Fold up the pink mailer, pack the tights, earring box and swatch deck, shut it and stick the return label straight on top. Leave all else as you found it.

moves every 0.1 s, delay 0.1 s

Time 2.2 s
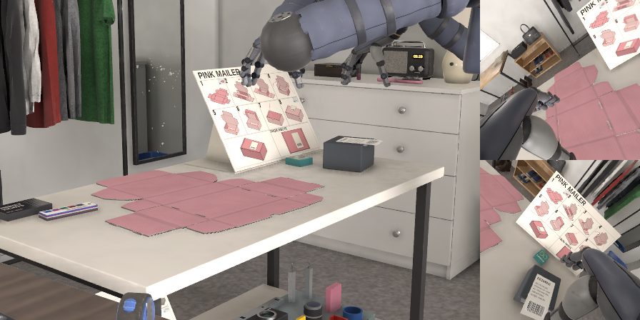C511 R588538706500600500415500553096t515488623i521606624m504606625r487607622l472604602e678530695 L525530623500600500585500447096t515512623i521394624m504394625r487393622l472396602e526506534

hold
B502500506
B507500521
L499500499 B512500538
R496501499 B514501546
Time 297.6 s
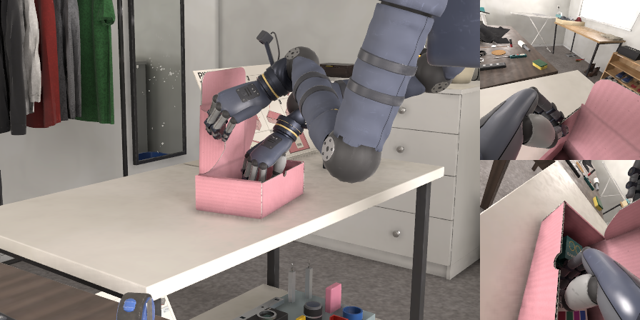C511 R520594629489598515428503431002t515537624i521552624m504556625r488556622l473558609e616528651 L493551607456571554578500563000t516458624i519444627m503447625r487448620l473451610e551550526

Ri502526505m501500500 Lt498504500i500500499m499496500r500495501l500496500
Ri502527505 Lt498504499i500495500m499495500r500495500l500495500
L499502504t499506500i500494498m500495500r500496500l500490500
Ri502528505 Li501493497m501497500l500492500
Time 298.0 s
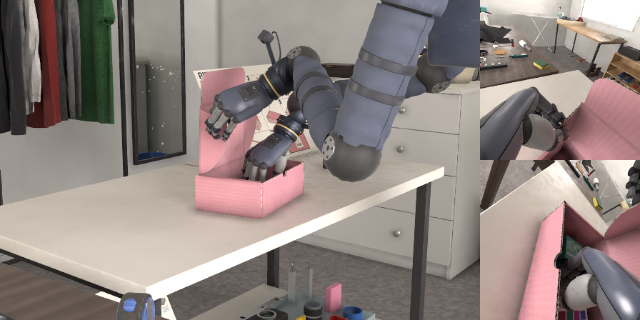C511 R520594629489598515428502431002t515538624i521553624m504556625r488556622l473558609e616528651 L494551608456571554578500563005t515463624i520443627m502443625r487442621l473447609e551550526

Lt500502501i501494496r500499501l500494500
Ri502528505 Li501497496l500496500
Lt500502500i501496498m501497500r500497500l500495500
Ri502529505 L502502503500502500500i500500501m501497500r500497500e497499496
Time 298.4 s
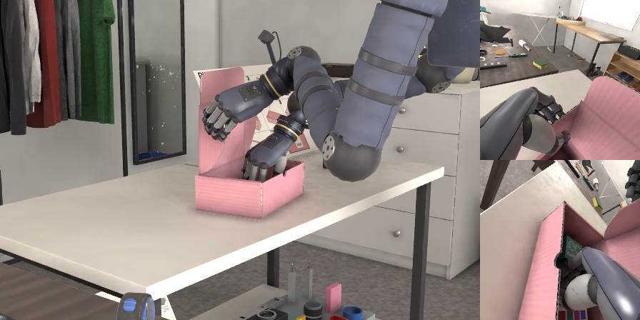C511 R520594629489598515428502431001t515538624i521553624m504556625r488556622l473558609e616528651 L494551608456572555578500562016t515467625i521434624m503439625r487439622l473438609e551550526

L506503504501504501500t500505500i500500502m501495500r500495500l500495500e495499491
Rt502499500 L507504504502506501500m502497500e494499488
Ri502530505 L507505505502506500500t501505500i500500501m502495500r500495500l500495500e494499489
L505504507501506499500m500497500r500496500e495499493
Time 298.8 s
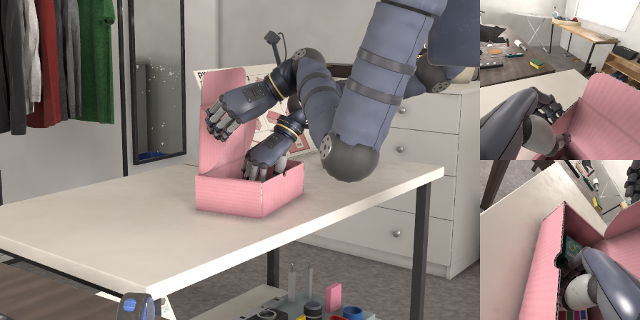C511 R520594629489598515428502431001t515538624i521553624m504556625r488556622l473558609e616527651 L496551609457570557580500560023t514471625i521431625m504434626r487435622l473433609e550550523

Ri503531505 L504502509500507498500t500504500i499501500m499497500r500496500l500496500e497499497
L503501511500507497500t500504500i499501500m499498500r500496500l500496500e497499500
L501500512501507497500i499502499m500498500l500496500
Ri503532505 L499499515501507496500t500505500i500501499m500496500r500496500l500495500
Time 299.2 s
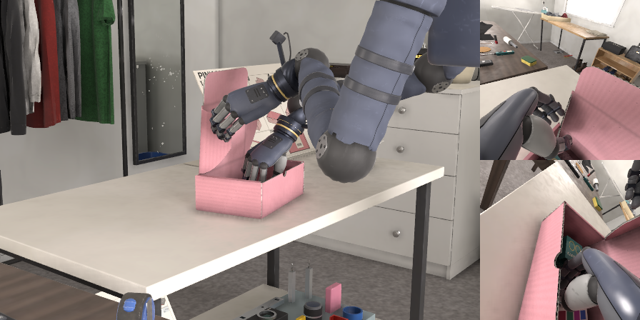C511 R520594629489598515428502431002t516538624i521553624m504556625r488556622l473558609e616527651 L500551611464570562586499552032t515475625i521426626m504430626r487430622l473429609e548549521

Rt501499501 L497499518501508495500r500497500
L492500520500509494500i501502499
Ri503533505 L487501519499510495500
Rt500499500 L484503518500508497500
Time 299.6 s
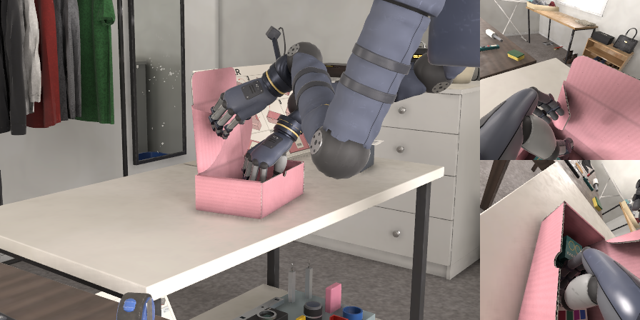C511 R520594629489598515428502431002t516538624i521553624m504556625r488556622l473558609e616527651 L501551617475571566590493542040t515480625i520425626m504426626r487426622l473423610e545548524

Rt499499500i503534504 L482505516500506498500
Rt499500500i503536503 L480505514500504499500e487494505
Ri503537503 L479505511
Rt499500500i503536503 L486505507500501500500i501498500
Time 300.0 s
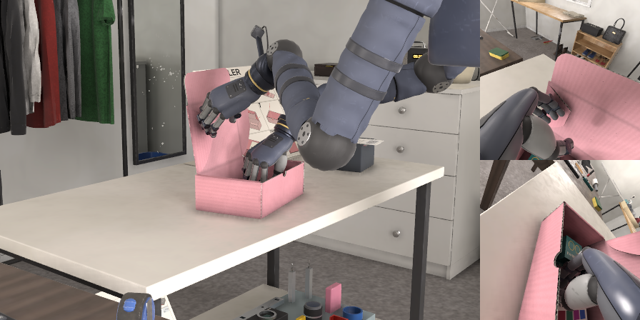C511 R520593629489598515428502431002t516537625i521553626m504556625r488556622l473558609e616527651 L495551624485572568594489532039t515481625i521428625m504426626r487426622l473423609e540545527

Ri503535503 L493503503
Ri503533503
Ri503532503 Li500497501
Ri503530503 Li500496501
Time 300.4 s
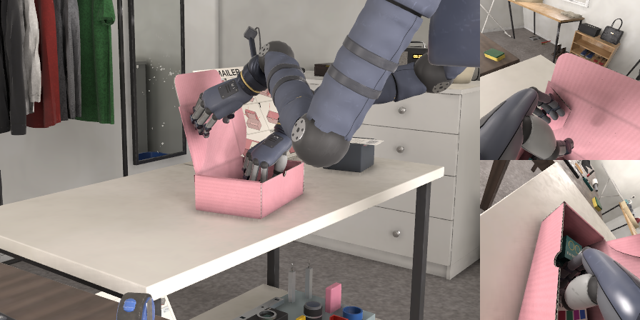C511 R520593629489598515428502431002t515537625i521553626m504556625r488556622l473558609e617527651 L491552626486572568595489531039t515481625i521428625m504426626r487426622l473423609e538545528

Ri503528503 L498502500
L509501490499501499500
L521499479498503500500i500496501
L527499475498504501500e508507472
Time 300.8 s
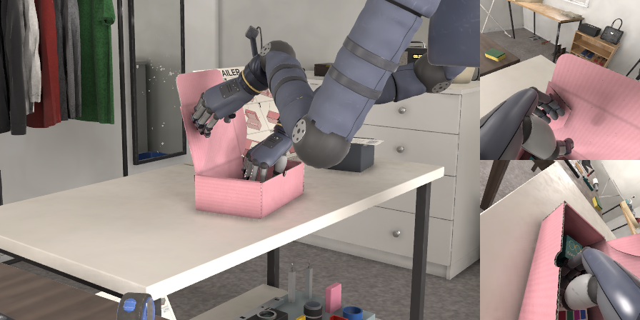C511 R520594629489598515428502431003t515537625i521555624m504556625r488556622l473558609e616527651 L492551626486572568595489531039t515481625i521427625m504426626r487426622l473423609e539545526

Ri502525504 L529500475498505502500e508505471
L530502477498506504500e510504469
Ri502526505 L529504480499506505500e510503470
Rt500501500i501519504 L517504488499504503500i500501500e506502481
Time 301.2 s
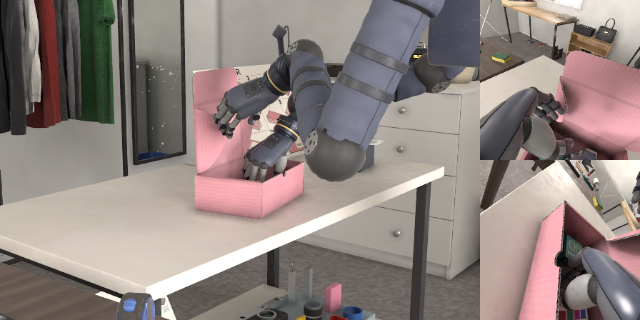C511 R520594629489598515428503431003t515538624i521556624m504556625r488556622l473558609e616527651 L505550615488573567597493525041t515481625i521423626m504426626r487426622l473423609e543548514

Rt500506498i500506502m500498499 Li500502500
Rt501511496i500500501m500497499 L498502501
Rt502513496i500499500
Rt502513496i500499500m500498499
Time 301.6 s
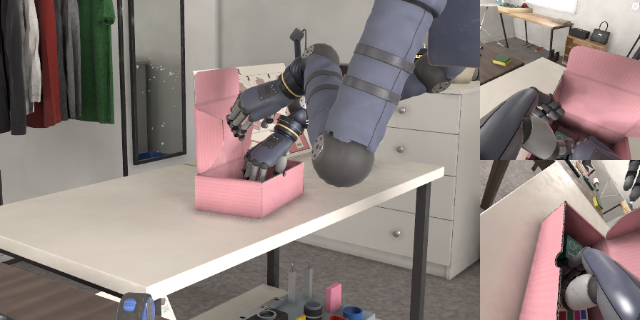C511 R520594629489598515428502431002t514538624i520555623m504555625r488556622l473558609e616528651 L512551610488573567598497520040t515481625i521425626m504426626r487426622l473423609e545548509

Rt502508497 L498501501
hold
R503504501t502506498 L499502500498504500500t500494500i500508500m500506500r500505500l500504500
R503485501 L501504497494510501500
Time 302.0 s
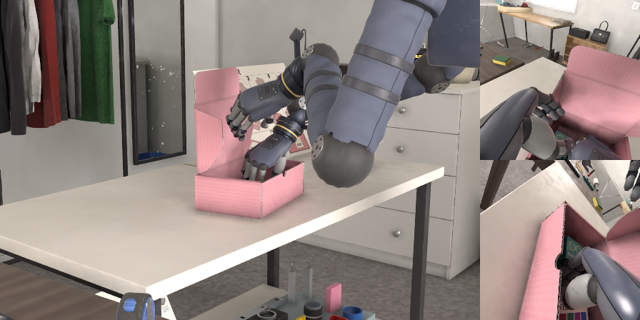C511 R520594629489598515428502431000t514543622i520553622m504553624r488556622l473558609e616528651 L512551610488573567598497520040t515481625i521425626m504426626r487426622l473423609e545548509

R508471504502502502500t502506498 L503503495492514502500i500508500m500506500r500505500
R519467511506505508500t500492502i500501501m500503501e533493523 L505502494491516502500t500495500i500508500m500506500r500505500l500504500
R525477513506506509500t500492502 L506501494493513502500t500495500i500508500m500506500r500505500l500504500
R514489508i500500501 L504501497496507501500t500495500i500508499m500506500r500505500l500504500
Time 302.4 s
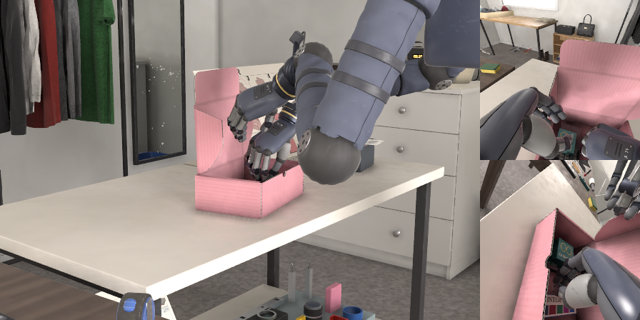C511 R524585631486597519425502434000t515544622i521556624m504554624r488556622l473558609e623526657 L513553608499580560600500502026t515475625i521435626m504433626r487432622l472427610e539545505

Lt500495500i500506499m500506500r500505500l500505500
R498501500 L497501500500500500500t500495500m500506500r500505500l500505500
L498501500t500495500m500505500r500505500l500506500
Lt500495500r500505500l500506500
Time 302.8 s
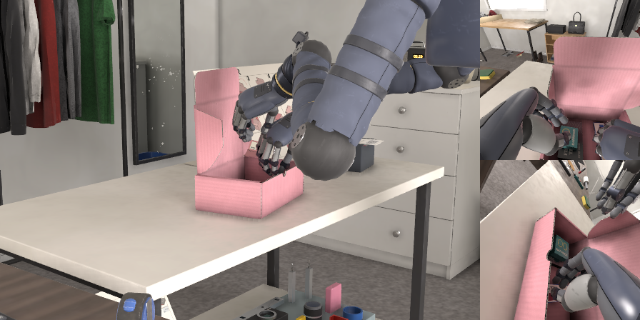C511 R527582633482596522423500436004t515537624i521556625m504556625r488556622l473558609e629526659 L514553607501582557600501496011t515468625i521444625m504441626r487438622l472434610e537544503

Lt500495498i500502499m500502499l500506500
Lt500497500i500499500m500500499
R500501499 L500500499t500499500i500499500
R504496501500500501500 L501500498499501500500
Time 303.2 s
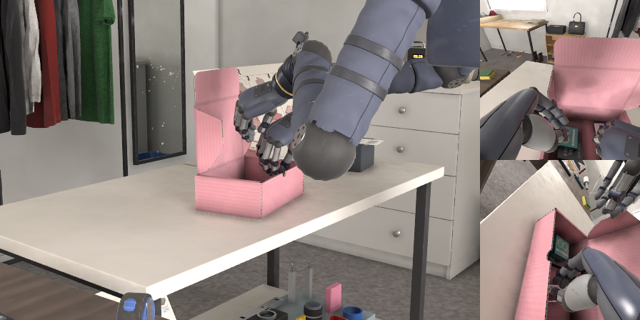C511 R527582633482596522423500436004t515537624i521556625m504556625r488556622l473558609e629525659 L514553607501582557600502496003t515462624i521445625m504444625r487443622l472441610e538544503

R517480508502501502500 L504501496496507501500
R526467515501502502500t500493500i500507500m500507500r500507500l500507500 L506502495493514502500
R520465518496506499500t500487500i500513500m500513500r500508499l499513500 L506503494491516503500
R510470518490510495500r500509500 L505503494490516503500
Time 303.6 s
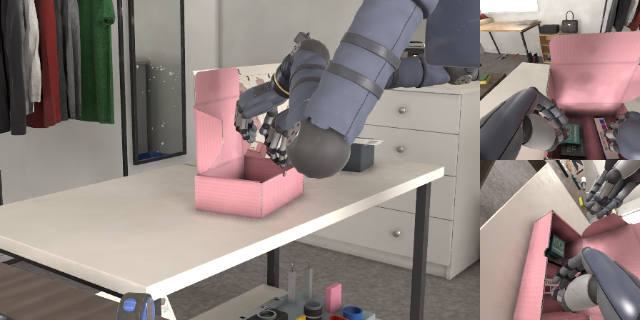C511 R533574637480595524422499437006t515536624i521557625m504558625r488558622l473560609e636523664 L516553606506585552599502485004t515463624i521443625m504443625r487443622l472441610e535542501

R502474517487511493500r500508500l500507500 L504504495491516502500
R499477517487511493500 L504504495491516502500
R499478516487512493500 L505503495491516502500
R500478516487512494500 L506503498492516503500
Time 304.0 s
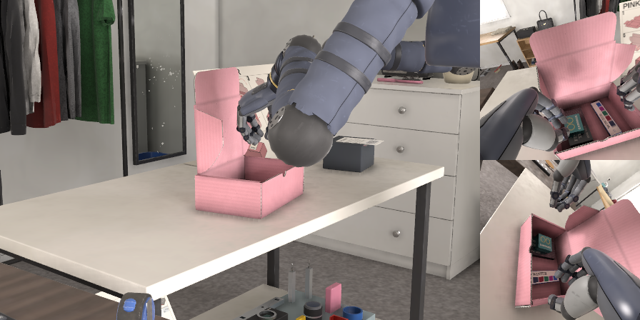C511 R536562644491599510413497450029t515525624i521569625m504569625r488569621l472572609e638518668 L518555603513592537592502462004t515463624i521443625m504443625r487443622l472441610e528537498

R500477516487512494500 L505505503493516504500e485489502
R500478516487512493500 L502506508494517505500
R500478516487512493500 L501506512495517506500
R498480516487512494500 L501506515496517507500
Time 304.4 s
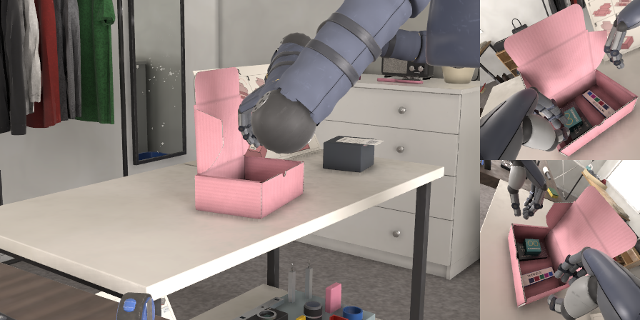C511 R536553650501600490405498467030t515524624i521569625m504569625r488570621l472572609e636514670 L520557603515596523580502440004t515463624i521443625m504443625r487443622l472441610e522532499

R492484515488512498500 L501506516497517507500
R487488513489513500500 L501506515497516506500
R485491513489513501500 L501507515496516506500
R484491513489513502500 L501507515496517507500
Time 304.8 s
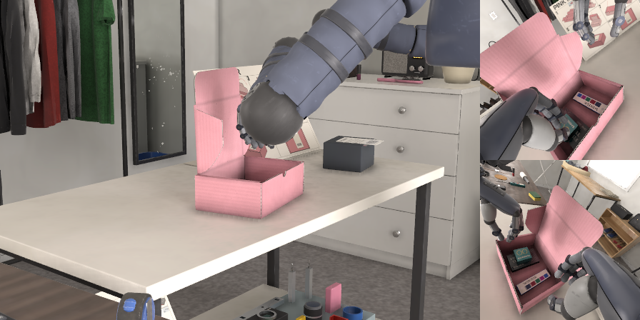C511 R533545655502596472401498486030t515524624i521569625m504569625r488570621l472572609e634512671 L520560609510599514562505422004t515463624i521443625m504443625r487443622l472441610e518530505

R484491513489514501500 L501506515497517507500
R485491512489514501500 L501506515497517507500
R485490512489513502500 L502507515496516506500
R485491513490513502500 L502507514496516506500
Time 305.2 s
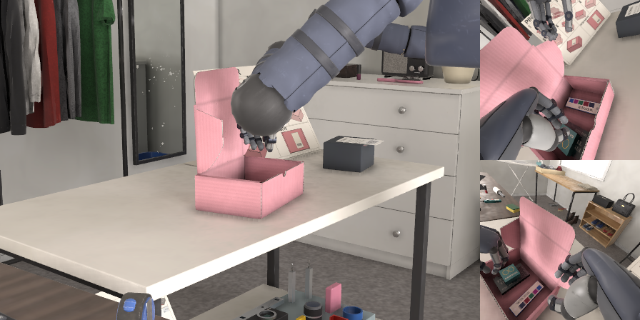C511 R526541660493590456400495507030t515524624i521569625m504569625r488570621l472572609e631513670 L520563616502600507539506408004t515463624i521443625m504443625r487443622l472441610e515528511

R485491513490514501500 L501506515497517507500
R485491512489514501500 L501506515497517507500
R485490512489513502500 L502507514496517506500
R486494511489513501500 L502507514496517506500
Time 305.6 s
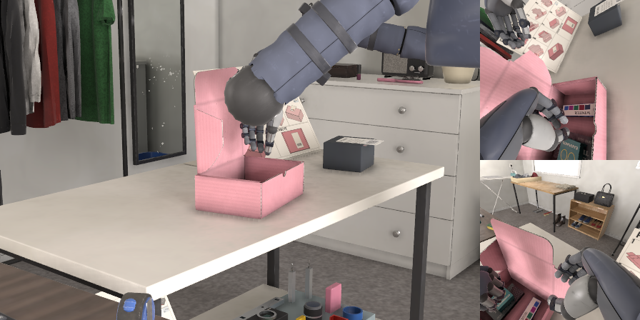C511 R519537665481581445404496528030t515524624i521569625m504569625r488570621l472572609e628513669 L521566622493600501515503401004t515463624i521443625m504443625r487443622l472441610e512525519

R488504510491512501500 L501506515497516507500
R491511508493509501500 L501505513497514506500
R495508504 L501503507498508503500
hold
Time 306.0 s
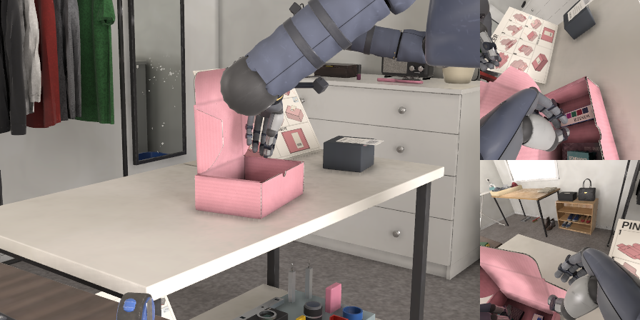C511 R514536669471573439409500542030t515524624i521569625m504569625r488570621l472572609e626514667 L521569628484599499493498400004t515463624i521443625m504443625r487443622l472441610e510522527

R500500499500501500500 L500500499
hold
R501500500
R500502501t500501500r500498500l500498500e501498502 L500506499
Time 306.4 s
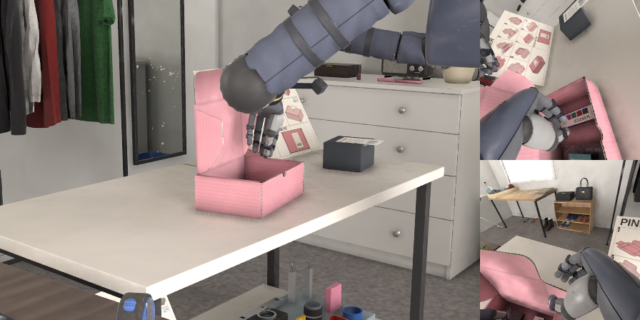C511 R513538670469572438411500545030t515524624i521569625m504569625r488570621l472572609e626515667 L521569629483598499489497401004t515463624i521443625m504443625r487443622l472441610e510522527

R500510500t501510498i500496499m500498499 L499525497e503505496
R500518500t500504500i500496500m500496500r500496500l500496500 L498541495
R500522499 L498545496
R500521500t500500501i500498501m500497501r500496500l500495500 L500540499
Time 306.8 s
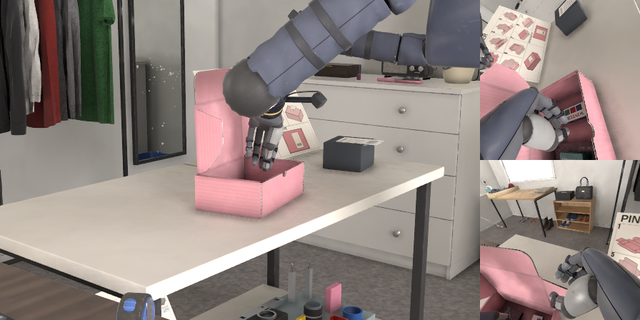C511 R513542670469572438411501545021t515530623i521566625m504567624r488567621l472569609e626516666 L520579627483598498489496401004t515463624i521443625m504443625r487443622l472441610e512524526

R501521500t500500501 L500532500
R501518500t501507498i500496499m500498499r500496500l500495500 L501525500
R501510499t500503500i500495500m500495500r500496500l500495500 L500519500
Rt500503500i500495500r500495500l500494500 L501515500
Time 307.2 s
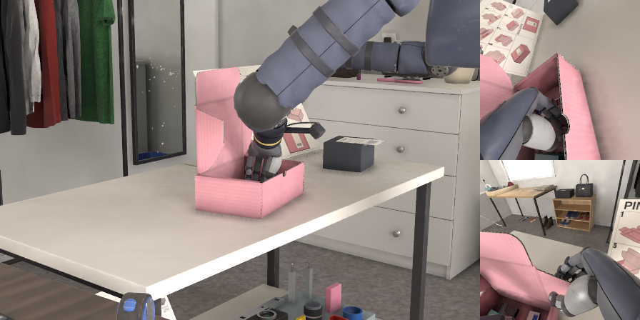C511 R513551670469572438411500545018t515531624i521564625m504564625r488563622l472564609e625519664 L520594627483599498489496401004t515463624i521443625m504443625r487443622l472441610e516529527

Rr500495500l501494500 L500514496i500497502
Rt500502501i500495500m500495500r500495500l501494500 Li500496502m500499501
Rt500503500i500495500m500495500r500495500l500494500
R499502502500502500500t500504500i500494500m500495500r500501500 Li501494502
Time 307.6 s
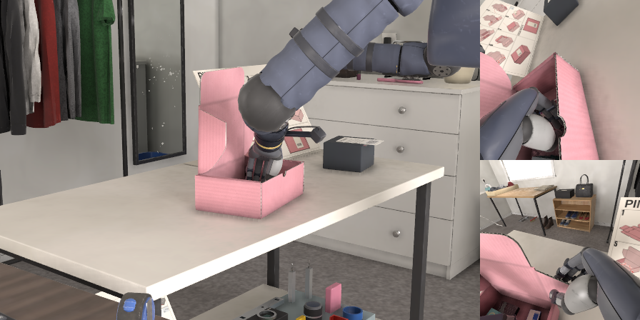C511 R513551669469572438411500545010t515534624i521559626m504559625r488558622l473557610e625519663 L521594628483598500489498401003t515463624i520447624m504444625r487443622l472441610e517529527

R502501500500509500500t499505500i500494500m500495500r500502500 L499514496i501493503
R505501497500516500500t499504500m500495500 Lt501499500
R506501496500519500500t500505500i500499499m500499499 Li501492503
R505502495500519500500t501511496i500493497m500496498r500498499l501496500 Lt501498500i501490503
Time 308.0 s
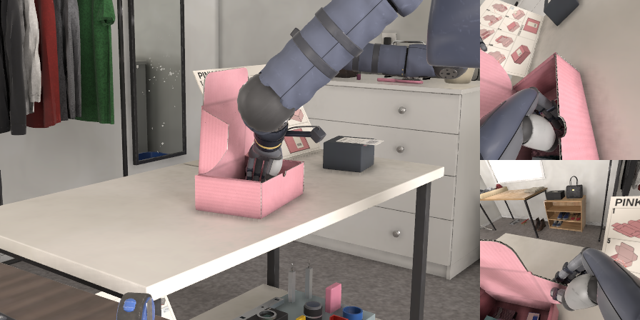C511 R514551669463572441415500553001t515537625i521553626m504555626r488558622l472553610e631521664 L521594628483598500489498401003t515464624i521448624m504444625r487443622l472441610e517529527

R504502494499518500500t503524489i499486494m500492495r500497499 Li501489503
R503501494499519500500t505534481i498480490m501487493r500495498 Li502488503m499499501
R502501494499519499500
R502500493499519500500t506532483i498480491r501494498 Lt501498499i502487503
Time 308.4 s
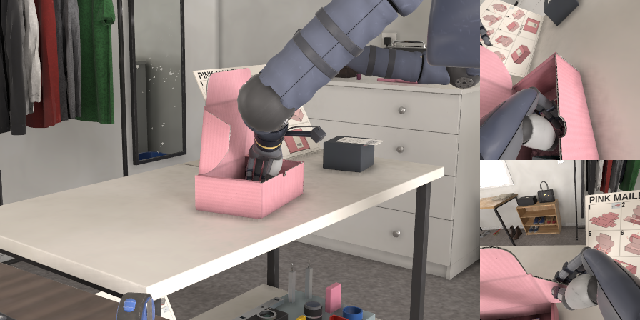C511 R517551667447572456436499577000t514541624i521552625m504555626r487558622l473549610e638527661 L521594628483598500489498401003t515463625i521447624m504443625r487443622l472441610e517529527

R501500492500519500500 Lm500501500
R501500491500519500500 Li501487504
R501500490499519500500 Li501486504m501501499
R500500489499519500500
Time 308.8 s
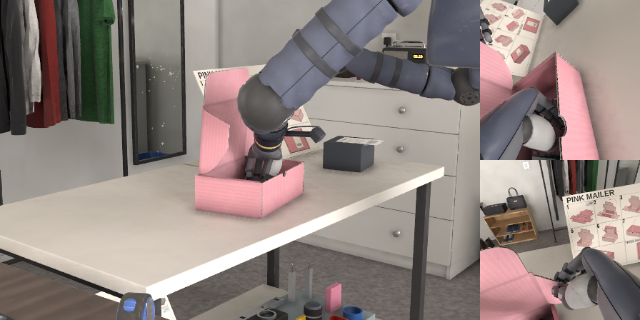C511 R518551665436572473460499592000t515541624i521552626m506554626r488557622l473549610e638536651 L520594628483598500489498401003t515463624i521447624m503444626r487443622l472441610e517529527

R499500486499519499500i498479490e485513474 Li501485505
R497500483499519499500 Lt501497500i501484505
R495500481500518500500e479508476 Li501483505
R494500481500516500500t504522490i499485493m499492496r500499500e480502486 Lt500500501i502481504m500499500
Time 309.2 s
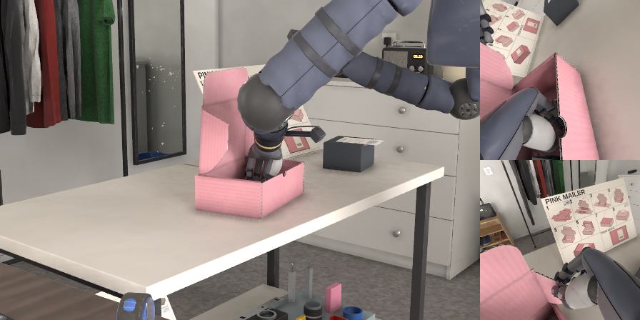C511 R519551661431572492488500599000t515541624i521553626m506553625r488554621l473549610e632542639 L521594628483599500489498401000t515462624i521449624m504444625r487443622l472441610e517529527

R494500487499509499500t500505498i500495498m500499499r500502501e486499495 Lt500501500i502479504
R495500494499502499500t499499500i500499500m500502501r500503501l500501500 Li502479504
Rt498498500i499500500m501504501r500504500l500503500 Li502479504
Rt498496500i499501499m501504500r500505500l500504500 Lt499503501i502479505
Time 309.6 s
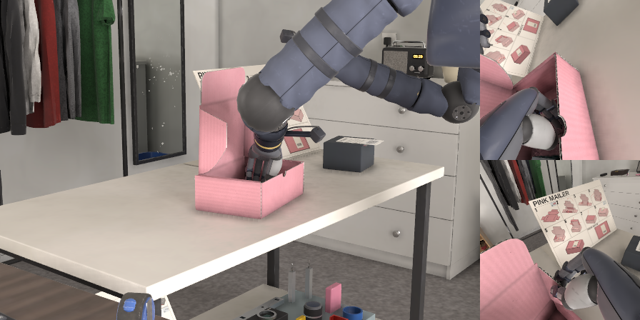C511 R518551657430572503504499600000t517540624i522557627m506554625r488554621l473549610e627543636 L520594628483599500489498401000t516460624i521447624m504444625r487443622l472441610e517529527

Rt499494500i499503498m500505499r500506500l500506500 Li502479505
Rt499494500i500508499m499504500r500504501l500509500 Lt499504501i502478505
Rt500497500i501508498m498502500r499501501l500506500 Lt499505501
Ri501502496m498501500l500506500 Li502477505
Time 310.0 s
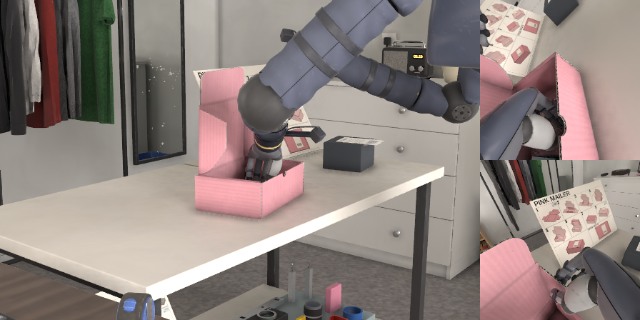C511 R518551656430572503504500600009t515535624i520560627m506559625r488560621l473554609e627543636 L520594628483599500489498401000t515460624i521446624m504444625r487443622l472441610e517529527

Ri500499497l500504500
R498502500500499500500t500497501i500499500m499502500r500503500l500506500 Lt500504501
R500503496500497501500m499502499
R502504493499495501500t500495500i500501501m499505499r500506500l500506500
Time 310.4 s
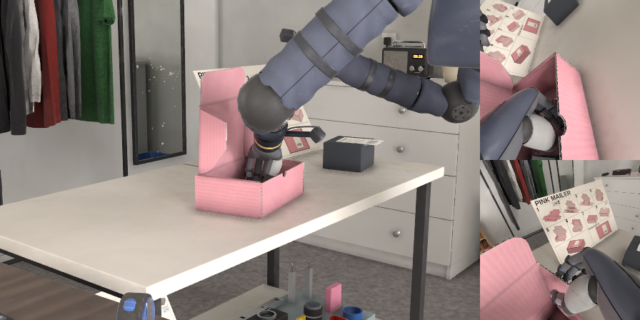C511 R518551656430572502503500600015t515533624i521565624m504562626r487560622l473562609e627543636 L520594628483599500489498401003t515463624i521446624m504444625r487443622l472441610e517529527

R502505492499495501500r500504500
R500504492499494502500t500495500i500501500m500505500r500505500l500505500
R498503492499494501500t500496500
R495501492498493499500t500494500i499501499m501504500r500505500l500505500
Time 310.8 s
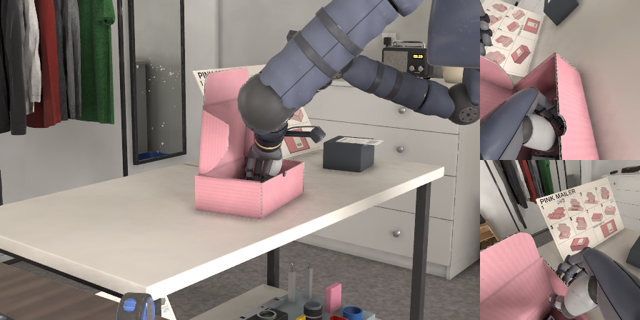C511 R519551652428570497496500600026t515528624i521570626m503567625r487567622l473569609e631544636 L520594628483599500489498401003t514463624i521446624m504444625r487443622l472441610e517529527

R493501492497493498500t500496500 Lt501502501i503477505
R491500492497493498500t500495500i499500499m500505500r500505500l500506500
R488499491496492498500t500496500r500504500
R484499492495491498500i501497499e489492508
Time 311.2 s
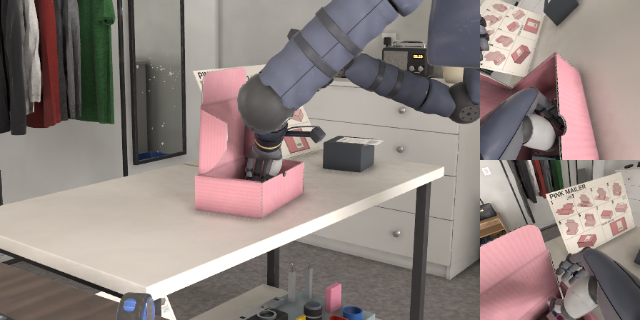C511 R518551648430570489488503599036t515523624i520576626m504571625r487571622l473573609e631543637 L520594628483598500489498401003t515463625i521446624m504444625r487443622l472441610e517529527

R480499496495491497500i501496499 Li502477505
R477501499496491497500
R476503502498492498500 Li502476504
R477504506499494499500 Lt500499499i502475504
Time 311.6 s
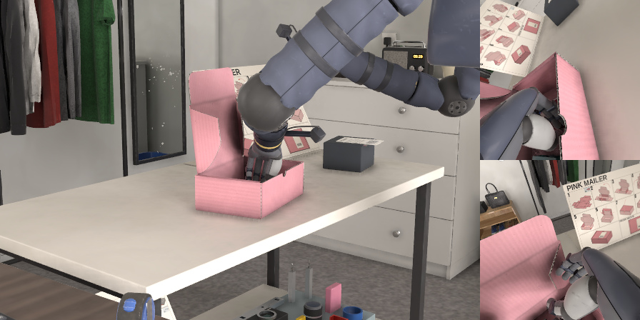C511 R512550644434572476475509596040t515519624i520574625m504574625r487575622l473577609e625539640 L520594628483598501489499401004t515464625i521446625m504444625r487443622l472441610e517529527

R478505509499496500500i501500501 Lt500498499
R481505509 Li502475504
R489504507
Ri501502501 Li502474504
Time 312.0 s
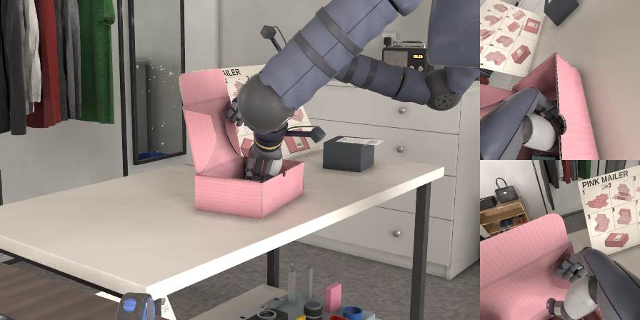C511 R503551646437572470468511594039t515519624i521572625m504574625r487575622l473577609e618536641 L520594628483599501489499401004t515463624i521446625m504444625r487443622l472441610e517529527

hold
L500515498i503474504
Ri500503500 Li503473504
R502501502i500504500
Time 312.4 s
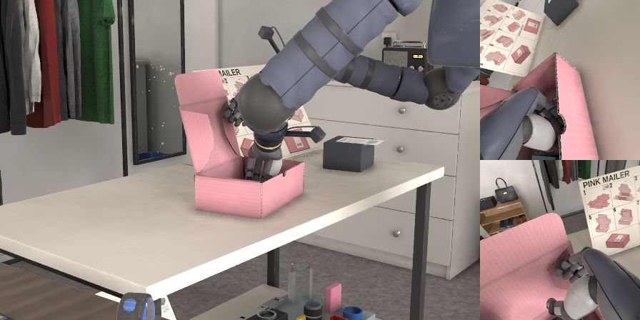C511 R502552647437572470468511594039t515519624i522572626m504574625r487575622l473577609e618536641 L520594628483599501489499401004t515463624i521445625m504444625r487443622l472441610e517529527

R517499498501498499500
R532498496501497499500i500504500e530506510
R539499494502496500500e537506511
R539501492503495500500
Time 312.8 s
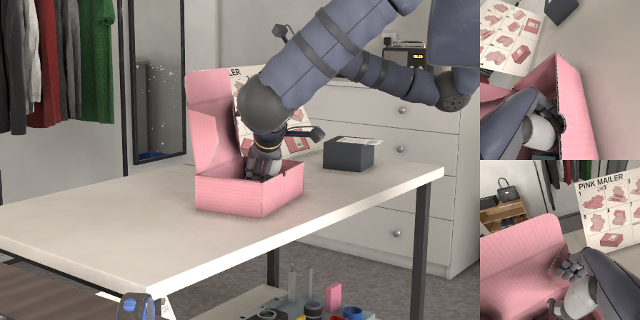C511 R512550645438573470465509593040t515519624i521575625m504574625r487575622l473577609e625538643 L520594628483599501489499401004t515463624i521445625m504444625r487443622l472441610e517529527

R537503490504493501500
R532504490504494501500 Li502474505
R518504495502496501500i500499500
R504503500i500498500 Li502475504
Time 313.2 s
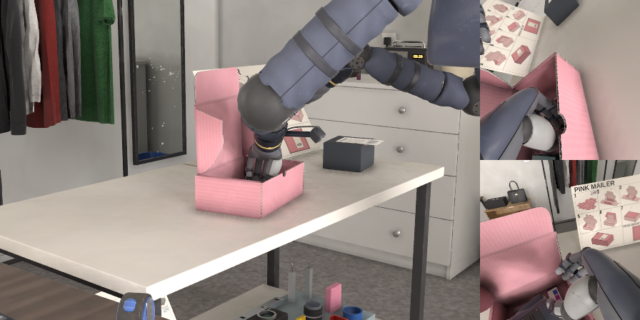C511 R527550640439573469458503591041t515519624i521576625m504574625r487575622l473577609e641540645 L520594628483599501489499401003t515463624i521445625m504444625r487443622l472441610e517529527

Li503474503
R497502503500500499500 Li503473503
hold
hold
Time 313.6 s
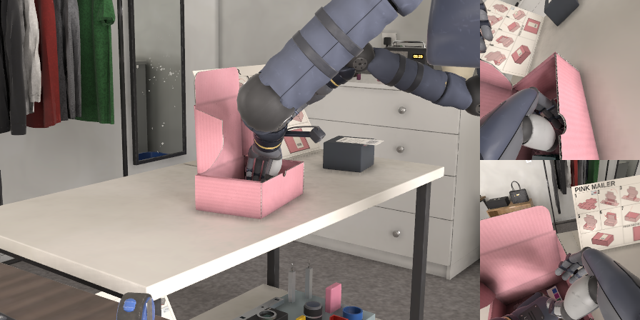C511 R527551640440574469457503590040t515519624i521575625m504574625r487575622l473577609e643540646 L520594628483599501489499401004t515463624i521445625m504444625r487443622l472441610e517529527

Li503473504
R498502502 Li503473504
R497503503
R497504504
hold
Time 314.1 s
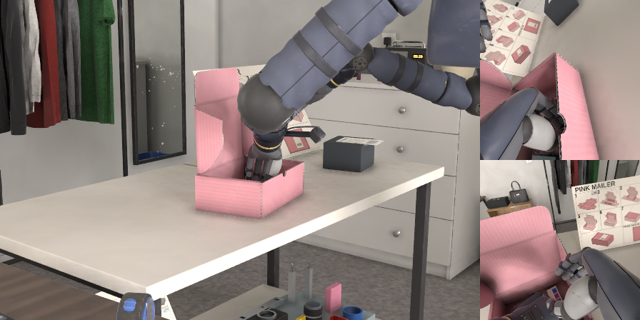C511 R527551640440574469457503590040t515519624i521575625m504574625r487575622l473577609e643540646 L520594628483599501489499401004t515463624i521445624m504444625r487443622l472441610e517529527

R498502503
hold
Li502474505
R498499503 Li502475505
R498484503
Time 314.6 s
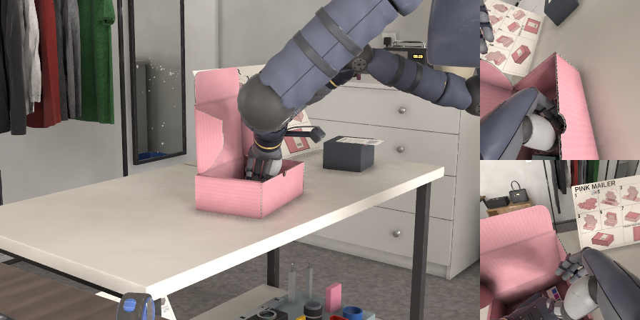C511 R527551640440574469457503590040t515519624i521575625m504574625r487575622l473577609e643540646 L520594628483599501489499401003t515463624i521445625m504444625r487443622l472441610e517529527

R498466503t500503500i500497500m500497500r500496500l500498500e488491511
R496462506500503500500t500505500i500495500m500496500r500495500l500496500e482491511 Li502473503
R493469512500508500500m500496500e480494505
R490485516500512501500t501507499i500497500m500499500l500497500 Li503472503
